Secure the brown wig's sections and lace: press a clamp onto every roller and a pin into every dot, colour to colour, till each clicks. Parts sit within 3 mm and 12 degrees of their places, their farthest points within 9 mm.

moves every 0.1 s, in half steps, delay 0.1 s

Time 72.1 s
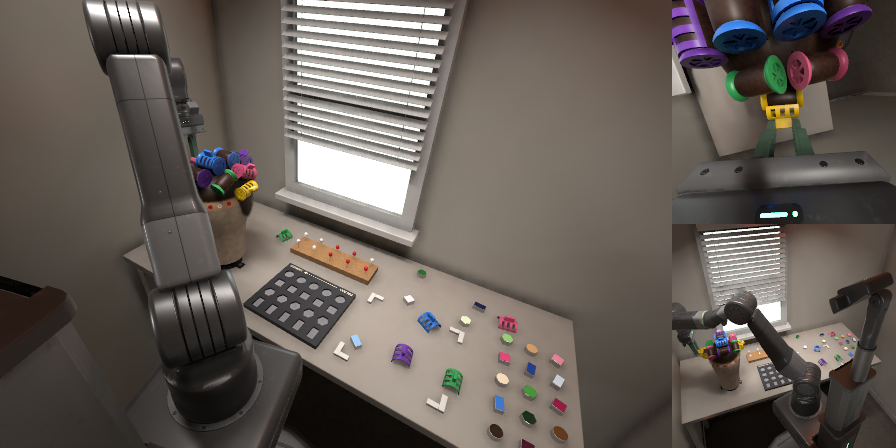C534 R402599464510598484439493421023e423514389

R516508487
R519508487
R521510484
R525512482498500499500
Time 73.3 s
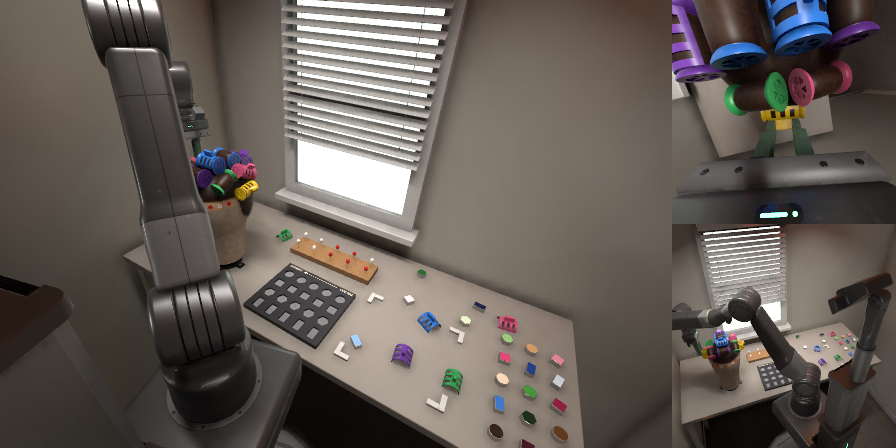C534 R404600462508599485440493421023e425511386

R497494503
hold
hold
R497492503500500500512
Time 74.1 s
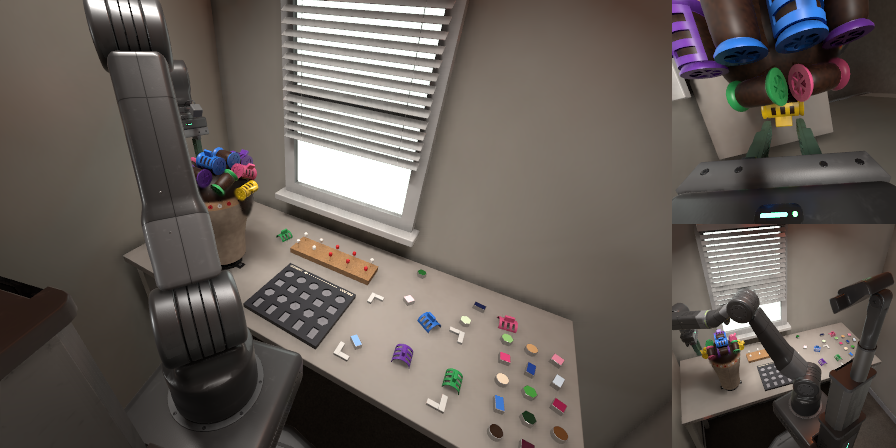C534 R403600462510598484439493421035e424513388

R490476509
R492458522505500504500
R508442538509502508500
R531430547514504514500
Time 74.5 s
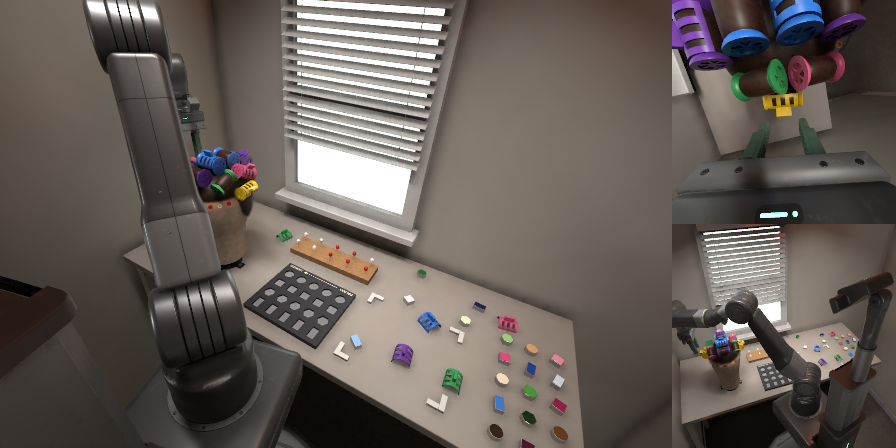C534 R401595465509598485440493421042e423513389

R553430549519506518500
R571436543522506521500
R584444534522506521500
R594454521522506521500
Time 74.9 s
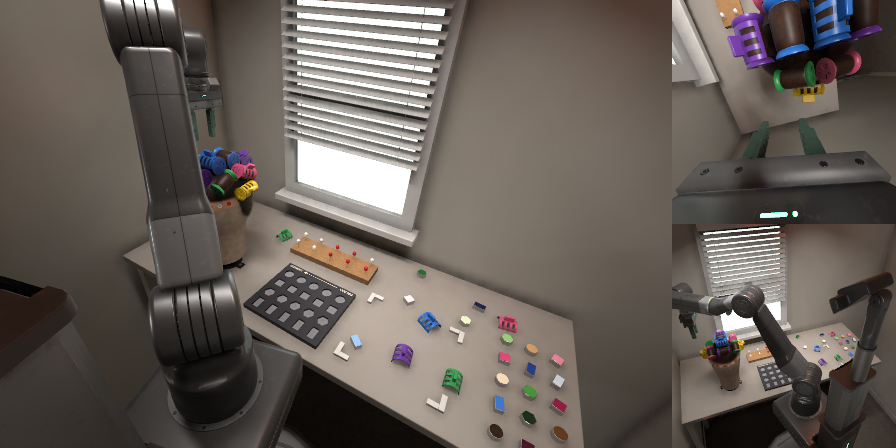C534 R412581476496600497437496422042e432510387

R600464511520506519500
R604474500519504518500
R603486492519504518500
R602502484517506517500
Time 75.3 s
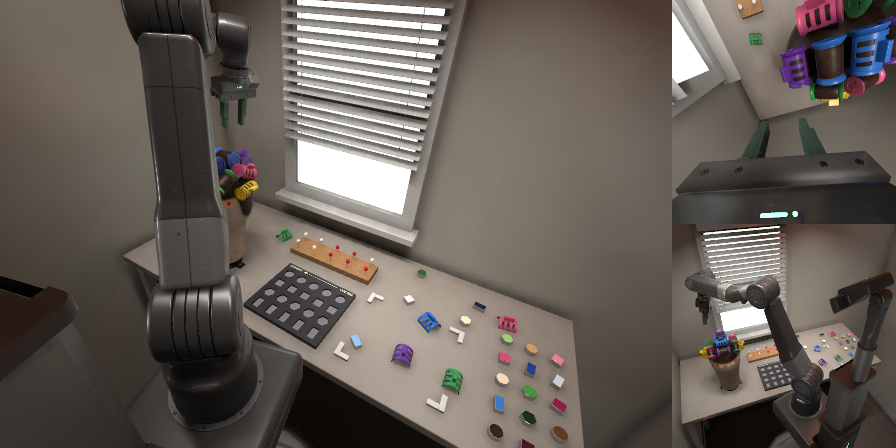C534 R433573479482598513435498424042e445503379

R600518477516506516500
R593536473517504514500
R585552470515504513500
R571568471511504512500
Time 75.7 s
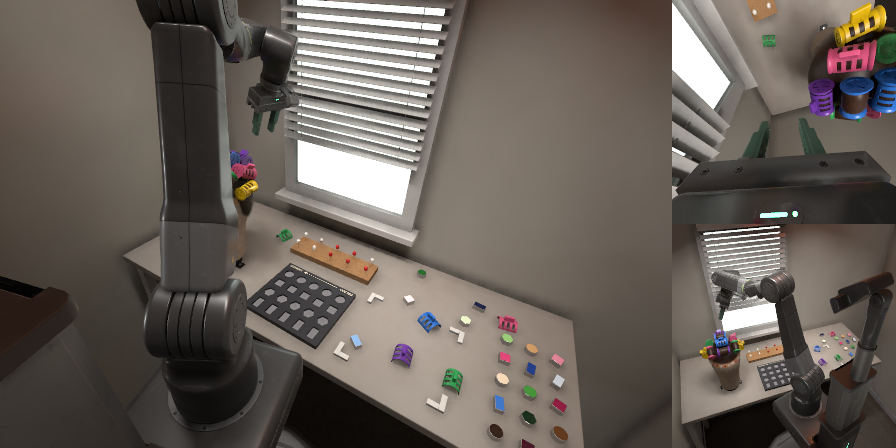C534 R454577475471592526432499426042e455499371

R556582476509502510500
R541594485511502509500
R529600490509504508500
R517604496506502505500
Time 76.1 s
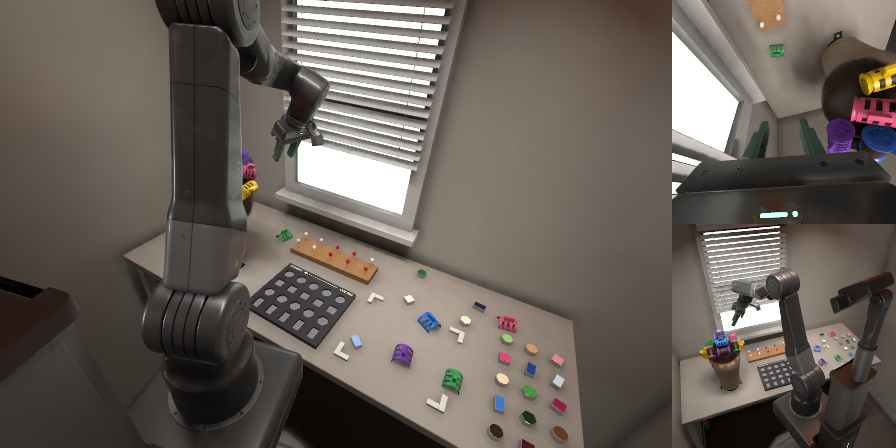C534 R467594470464587534431500428042e461500372

R506606502505502504500
R498608506505502504500
R492606509505500504500
R487606513503500503500
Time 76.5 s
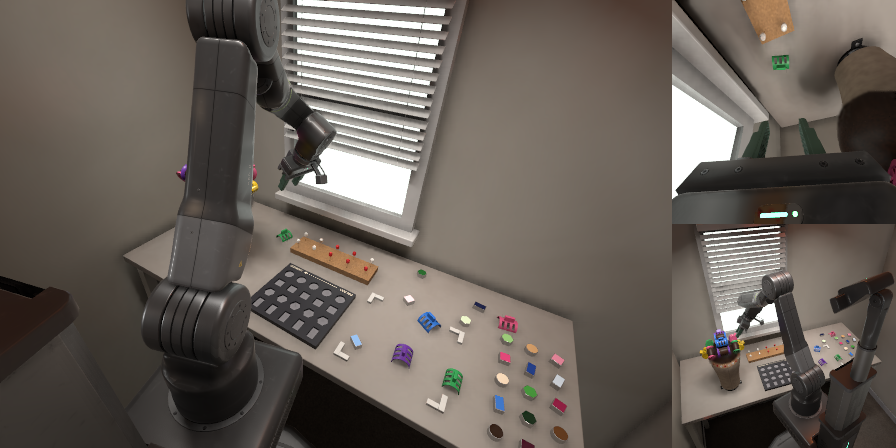C534 R469618471461584538430500429042e465506383

R484604516503502503500
R483596514
R484582513
R487564510
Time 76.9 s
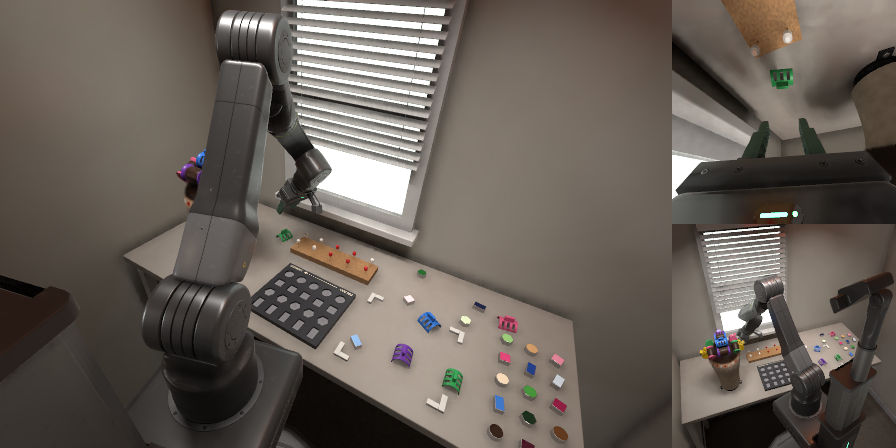C534 R466640474460582540429500429042e468516399

R491542505502500501500
R496522502
R498508499
hold
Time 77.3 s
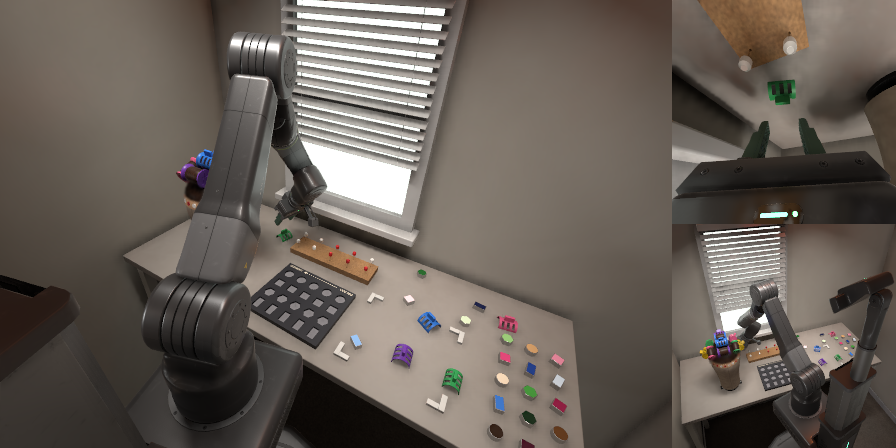C534 R464651476459582541429500429042e469523406

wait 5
R498498499
hold
hold
hold
R501512498
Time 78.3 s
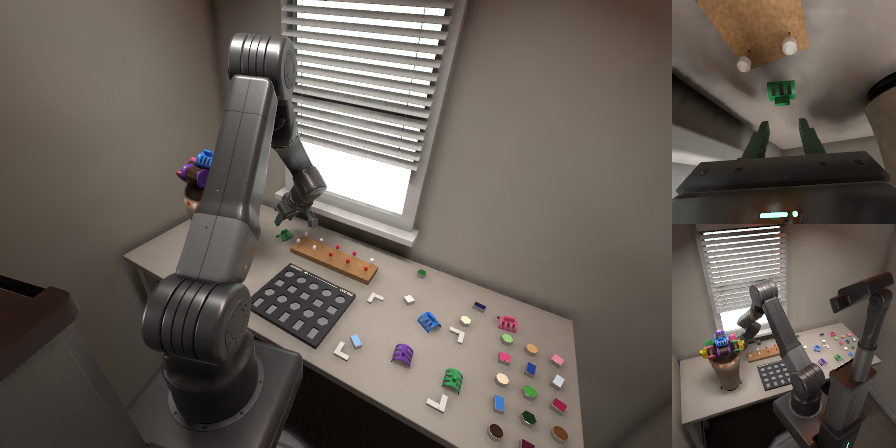C534 R463651476459582541429500429042e468523406

R498526499
R498534499
R498534499
R501530498500502500500
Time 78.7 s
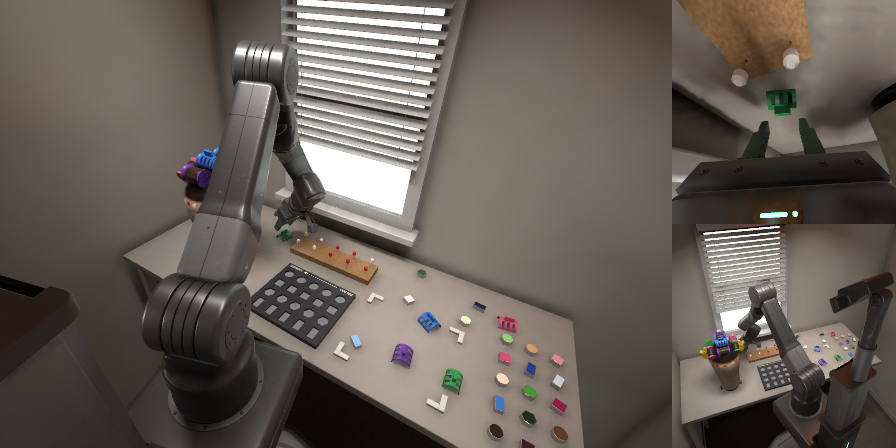C534 R463657476459582541429500429042e469526409

R501522498
R501512498
hold
hold
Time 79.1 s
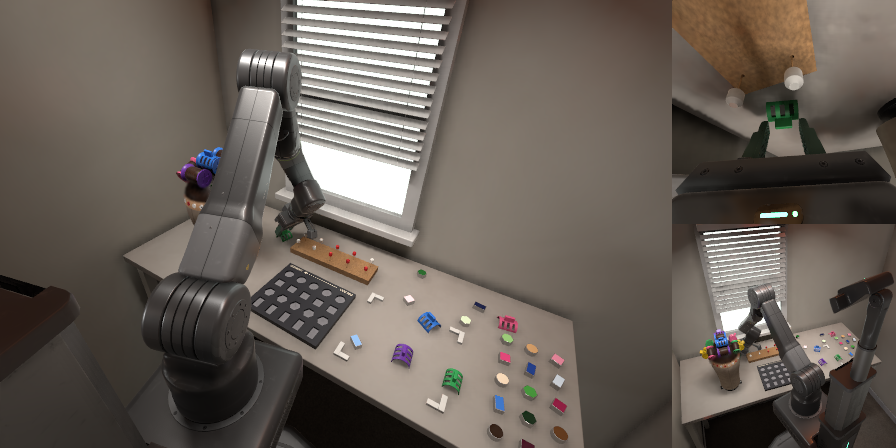C534 R464661476460582541429500430042e470529412

R498498499501500498460
R498498499501500498460
R498498499500500500460
hold
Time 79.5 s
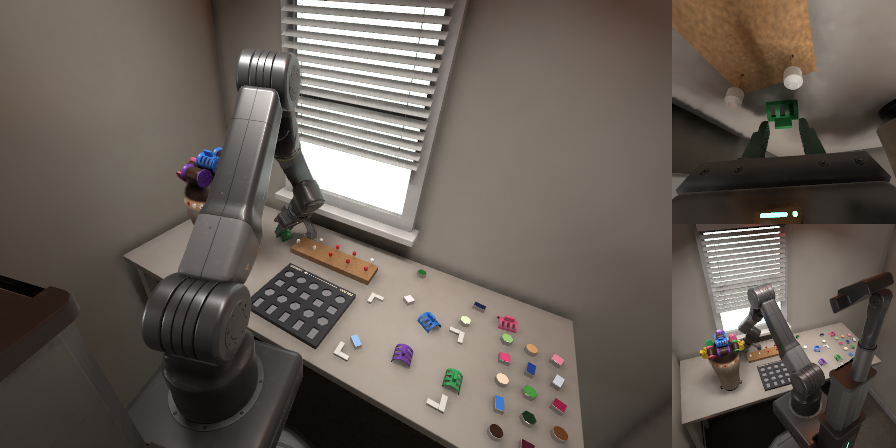C534 R463661476460582541429500430042e470529412

R501498498500500500462
hold
R500496497
R500480497
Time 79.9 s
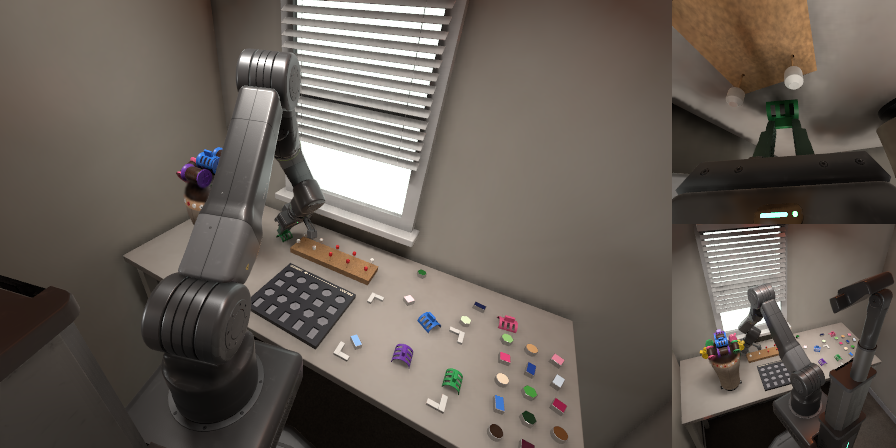C534 R463661476460582541429500430023e470529411

R501460493
R508438478502498501500
R513424459506496502500
R520418444509496502500
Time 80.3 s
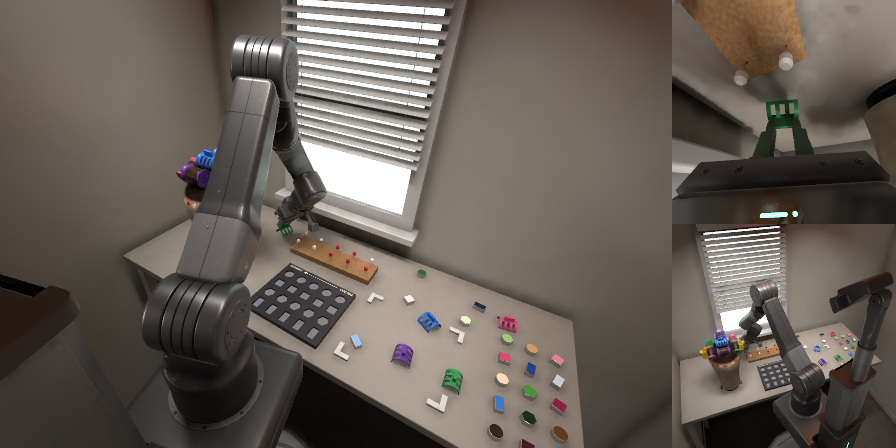C534 R465651473459581542429501429023e469524406

R521420434510494503500
R523426428511492506500
R523428425511492506500
R520428423513492506500
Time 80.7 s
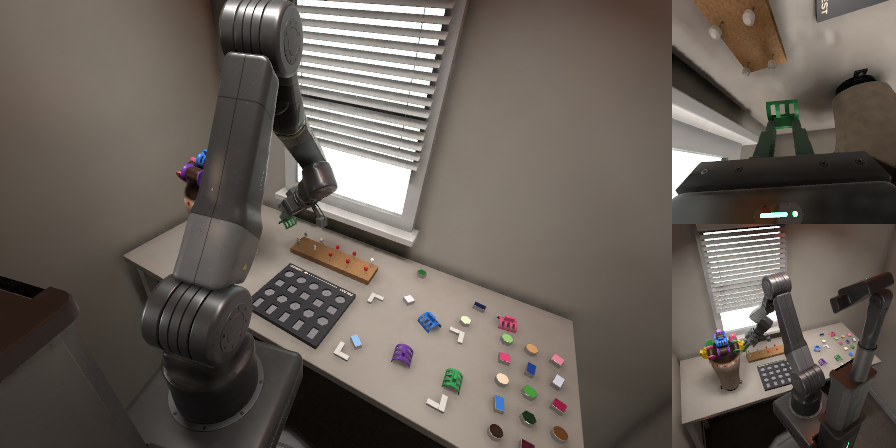C534 R469635459455577546432504426023e472511390

R517428423515492504500
R513428425516492506500
R509424427515490507500
R499420429519488508500
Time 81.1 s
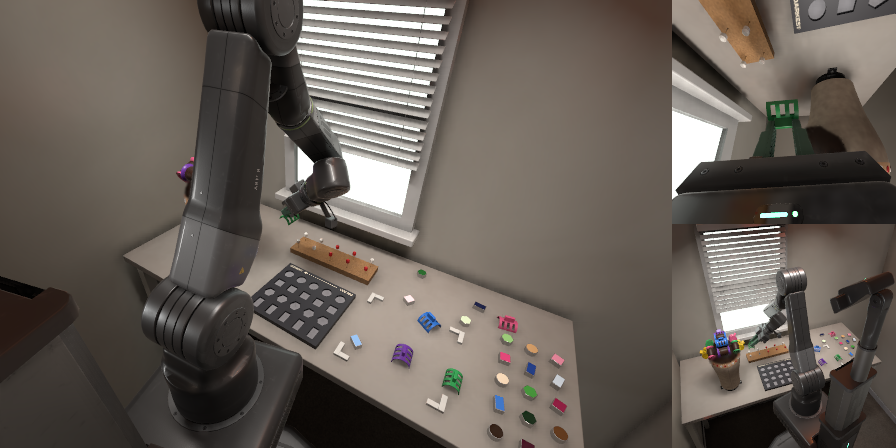C534 R473619442449569552436511424023e473501371

R490416434521488509500
R476414441524486509500
R461414450526484509500
R442418457528484510500
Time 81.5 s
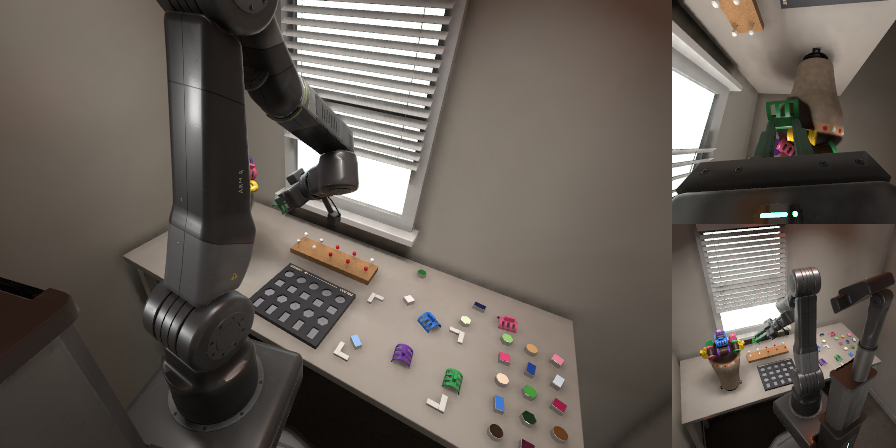C534 R469601429440557557443520420023e468494352

R429422467528484513500
R417434475528482513500
R410448480529482512500
R417466488525486510500
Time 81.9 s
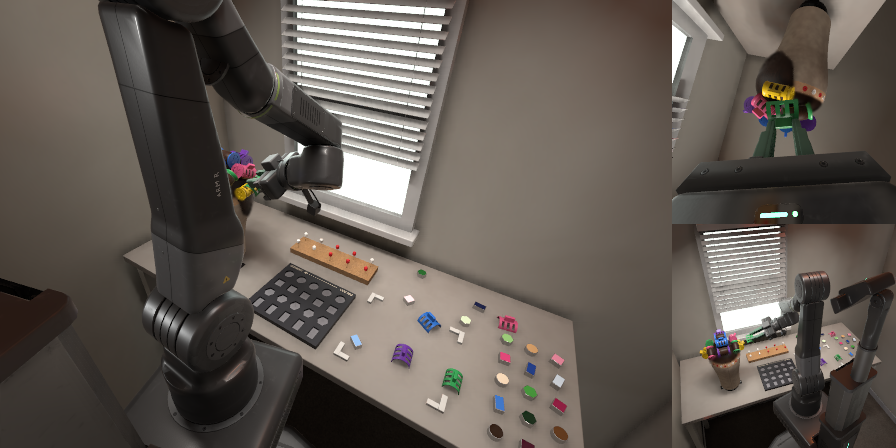C534 R453585422430539559451533420023e459492338

R430484494519490508500
R452498502513492506500
R469506506
R488506505502498501500
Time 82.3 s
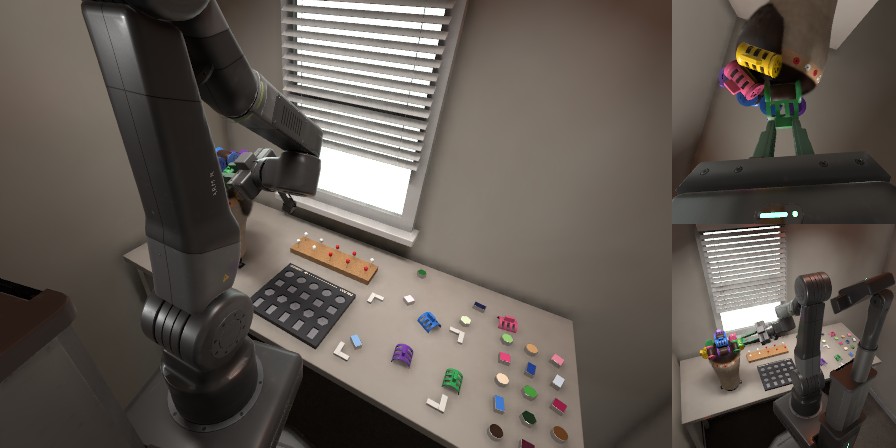C534 R440582421424528558454541421023e457491336

R496504502
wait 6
R500500500
hold
hold
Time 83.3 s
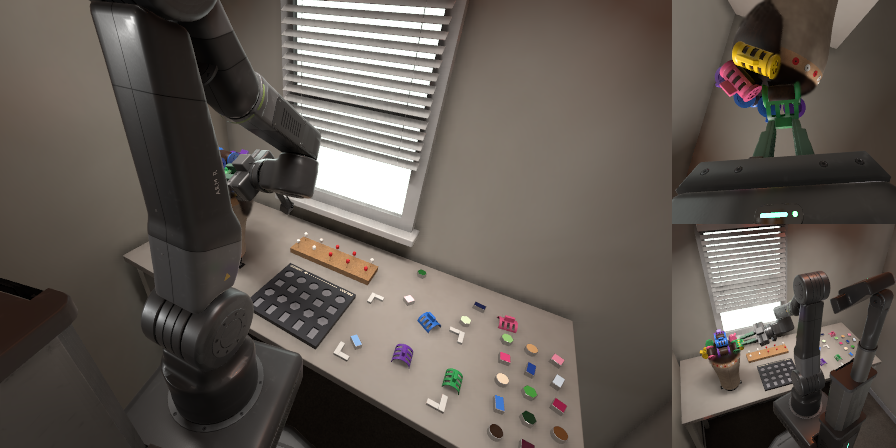C534 R439583422423527558455541421023e457492338

R495508509
R489518517
R487522518498500499500
R489520517
R490516512
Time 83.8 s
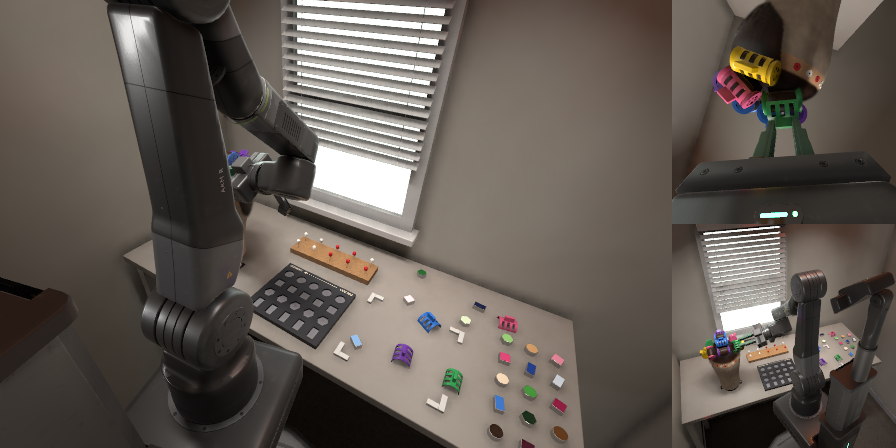C534 R437586425423528558455541421023e459492342

R493514512
R493514512
R491516514
R490518515
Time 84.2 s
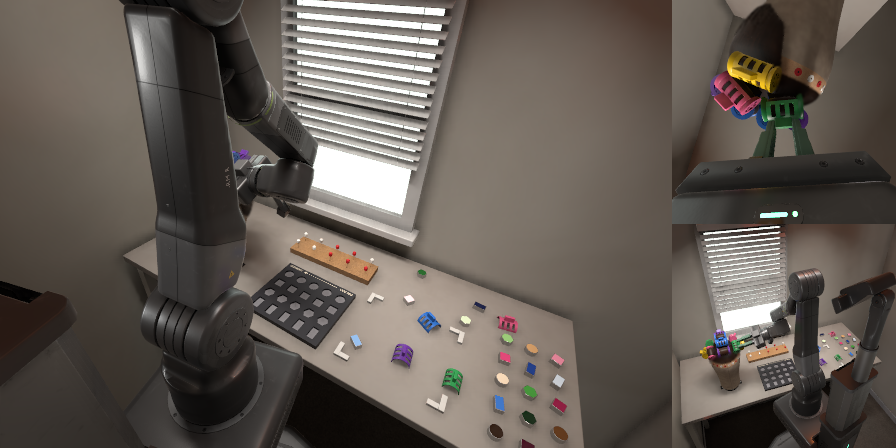C534 R436588426423527558455541421023e461493347

R489518517
hold
R488516514
R494510508
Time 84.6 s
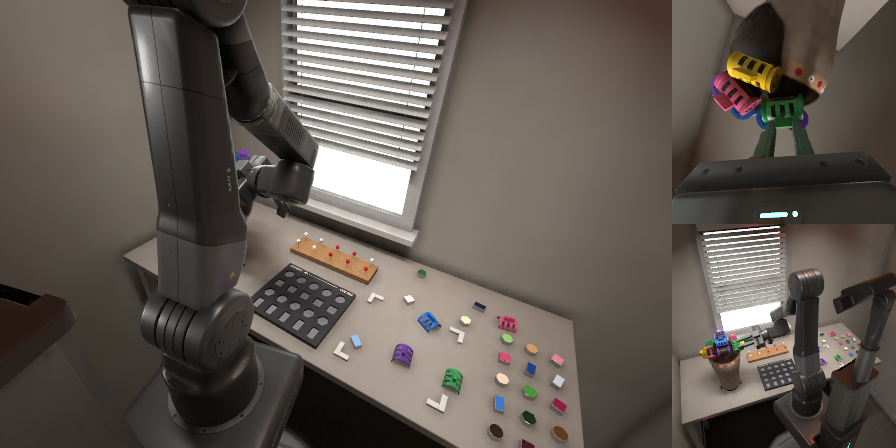C534 R436588426423526558455541421023e461493348

R497504503
R500498500
R503496497
hold
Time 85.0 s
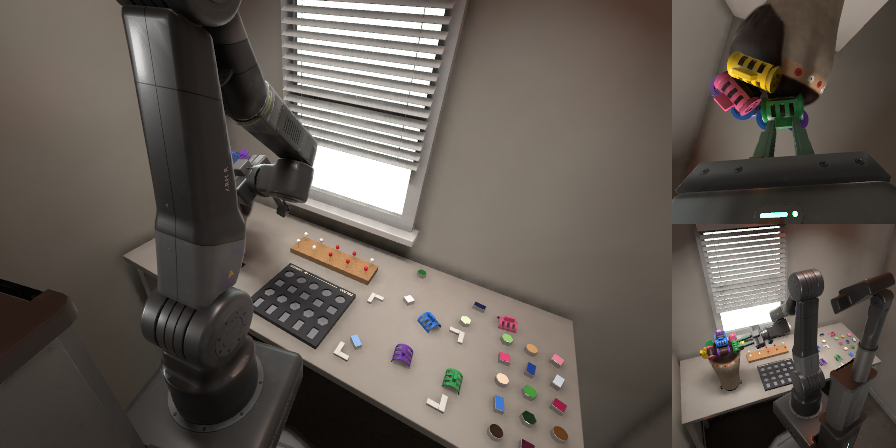C534 R436588426423527558455541421023e460493345

hold
R503496497500502500512
hold
hold
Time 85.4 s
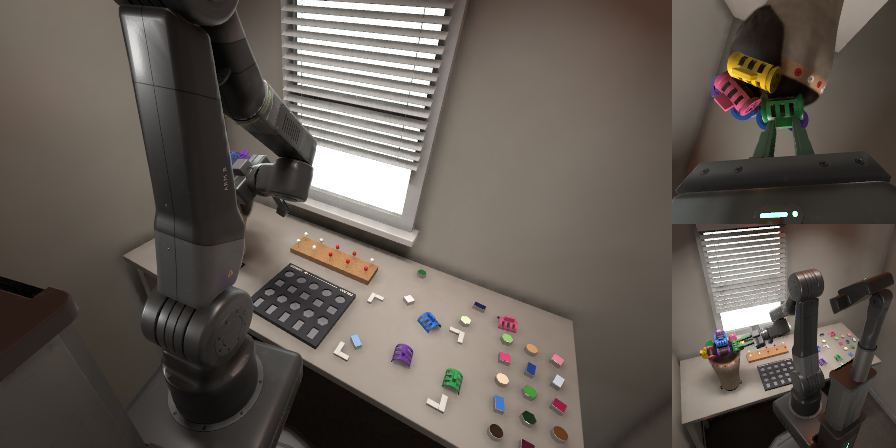C534 R436588426424528558455541421023e460492345

hold
hold
hold
R505494494500500500507
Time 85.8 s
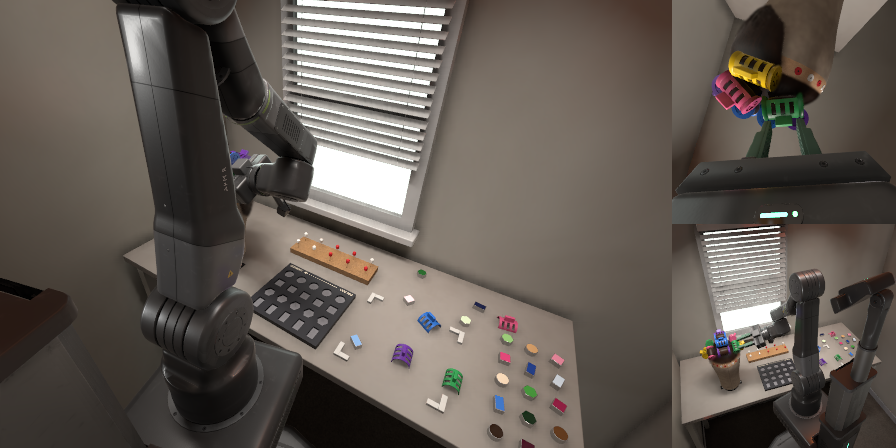C534 R437588426424528558454541421035e460492344

R517484483
R533476470500500497500
R549472457498500496500
R566476449496500492500
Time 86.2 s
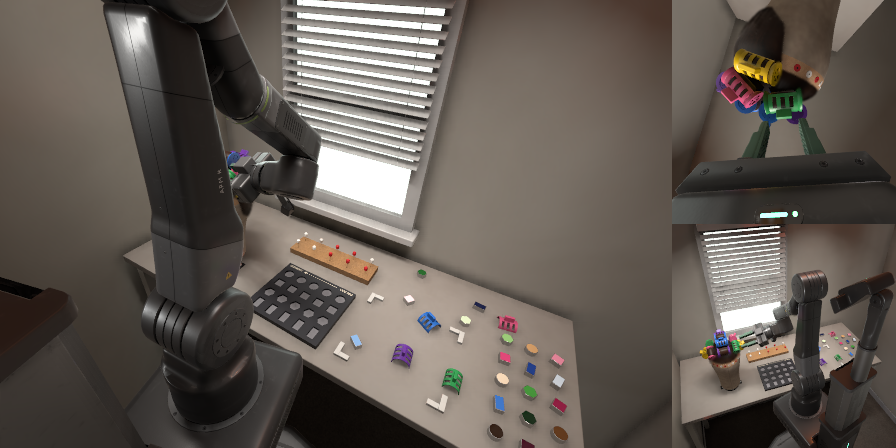C534 R441585422424529558455541421042e458492339

R583488444495500491500
R590500445493500489500
R594510446492502491500
R594518446491502492500
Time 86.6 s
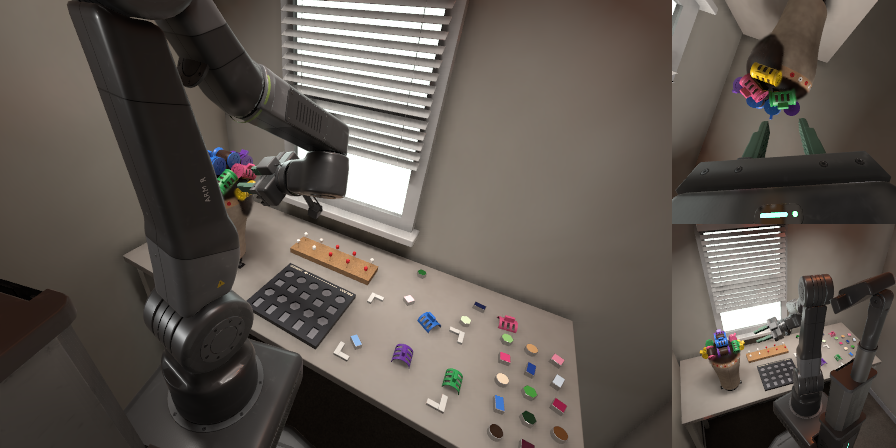C534 R457582410426535558457541420042e455491332

R593524447492500494500
R593528450492500494500
R595530452492500494500
R593532450491500495500
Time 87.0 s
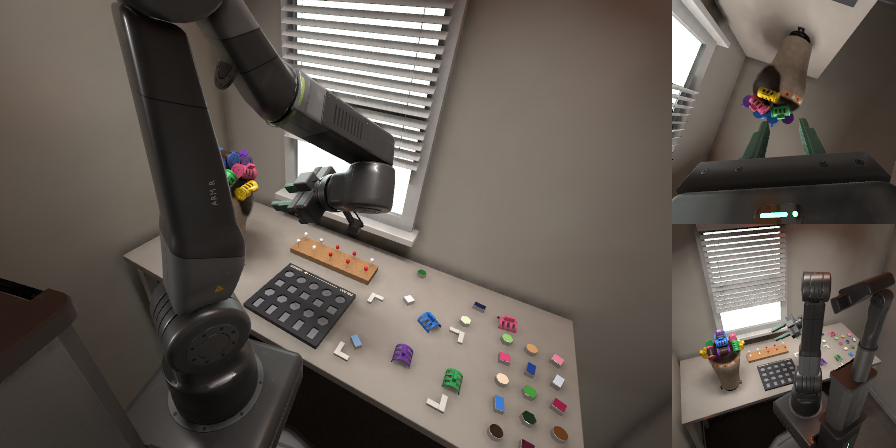C534 R477586399429542556458539418042e463492337

R592536452491500495500
R591538453491502495500
R591540453491502495500
R591542453493500496500
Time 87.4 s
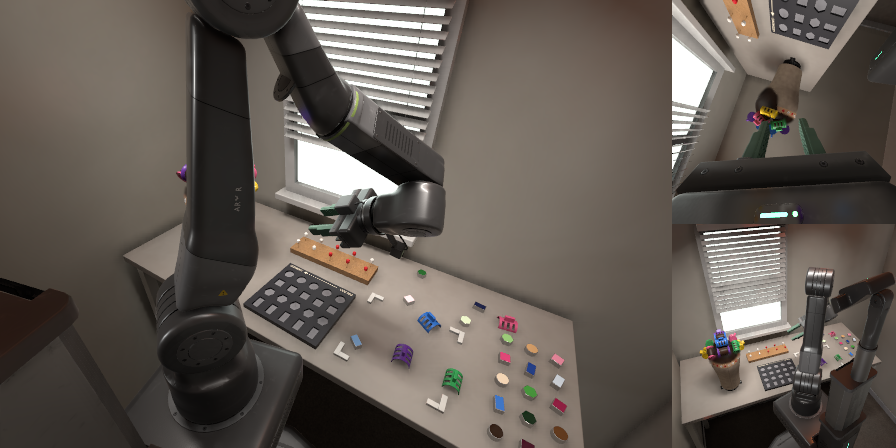C534 R498593388431548554458535416042e478494341

R591544453491500498500
R590546455490502497500
R587546455490502497500
R587548455491502498500
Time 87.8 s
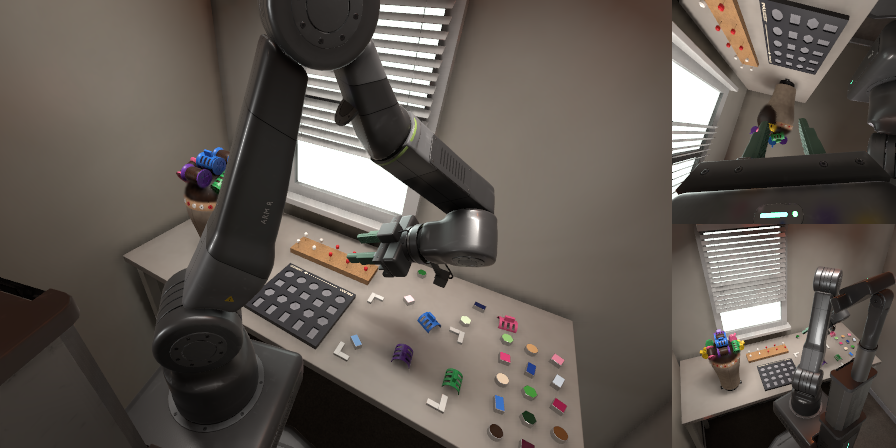C534 R517602378432553552458530414042e495500342

R587550455491502498500
R586554457488502498500
R584556458488502498500
R583558460488502498500
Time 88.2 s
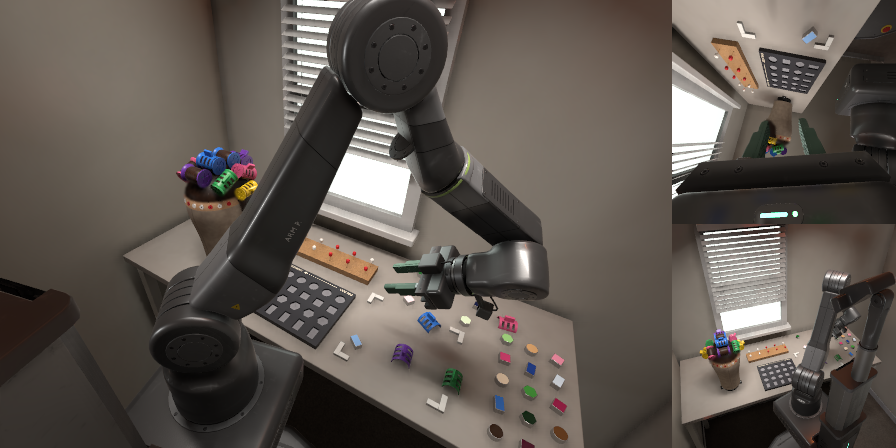C534 R536613368434557549457524413042e513509341

R582558461487502500500
R580562460486504501500
R577566460486504501500
R575572463486504501500
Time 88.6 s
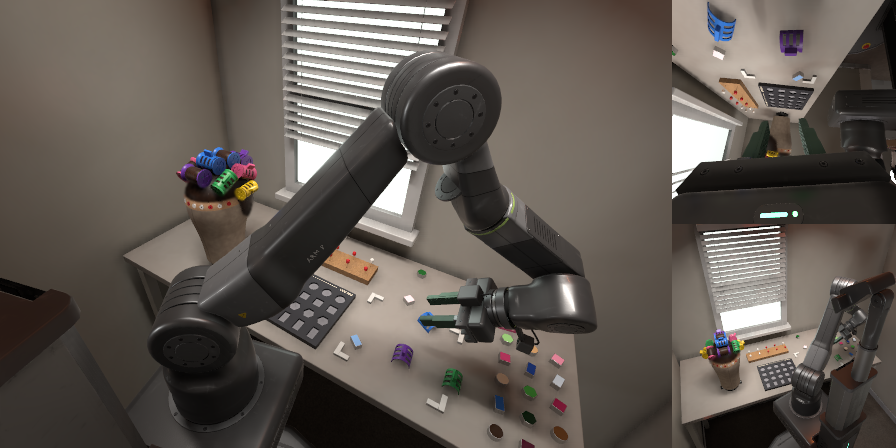C534 R554625359434561545455516412042e529522339

R569576467485504503500
R557576472486506504500
R541570479487504503500
R524558486490502502500
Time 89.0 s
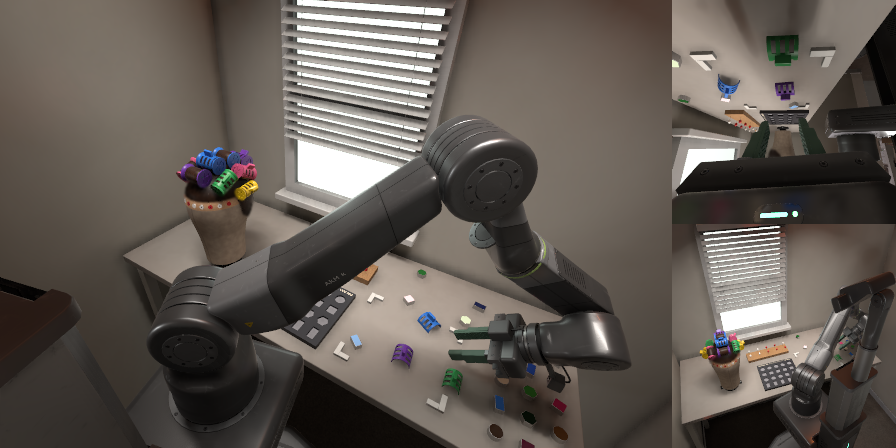C534 R569641351434563540452505413042e542537337

R512542495493502502500
R504526498
hold
hold
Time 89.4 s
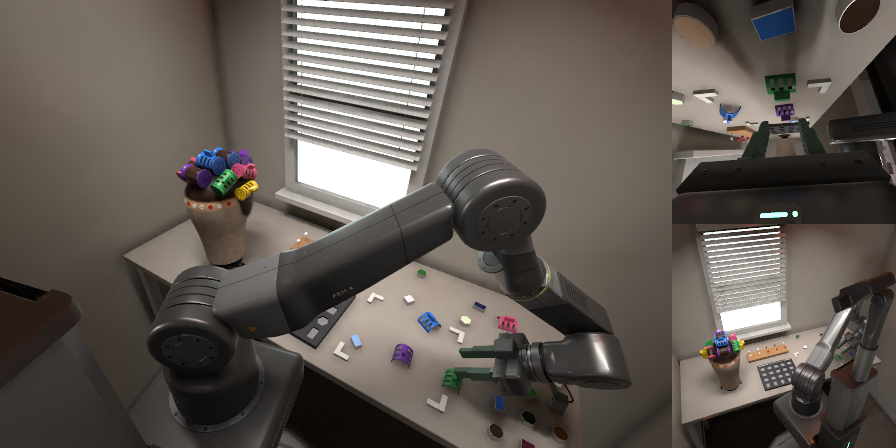C534 R573651349433564538451500413042e548546337

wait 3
R497498500
hold
hold
R497512500
R497526500
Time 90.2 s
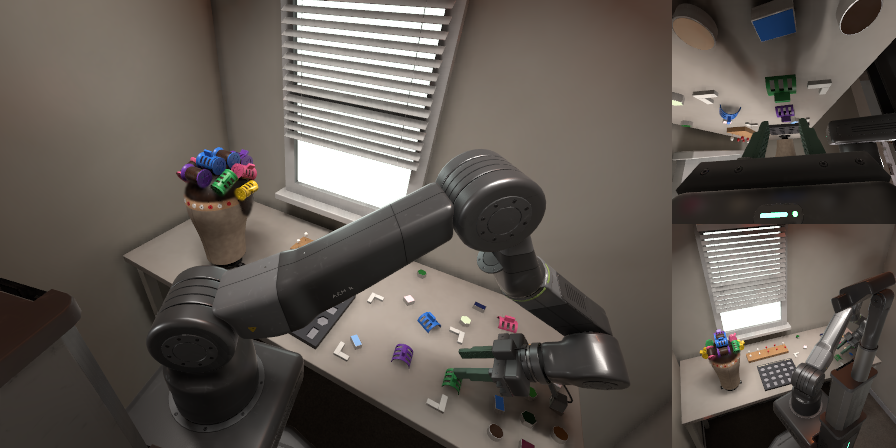C534 R573651349433564538451500413042e548546337

R498534499
R498534499
R498530499498500499500
R498524499
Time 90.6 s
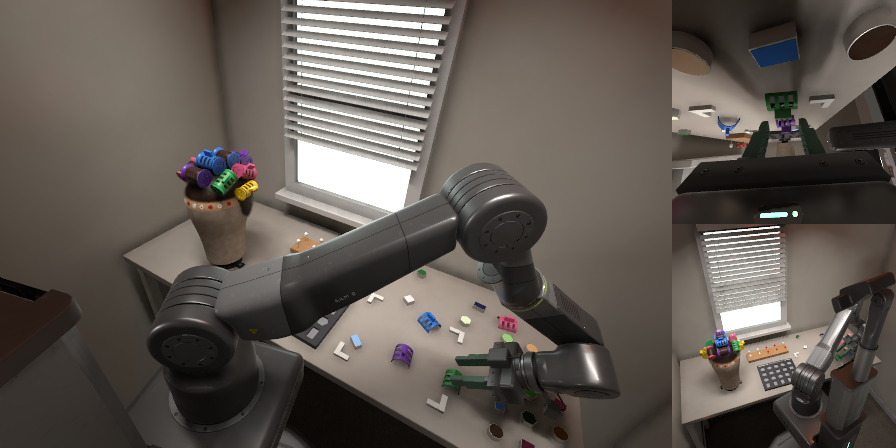C534 R573658349433564538451500413042e550550337

R497512500
hold
hold
R500498500500500500460
R500498500500500500460
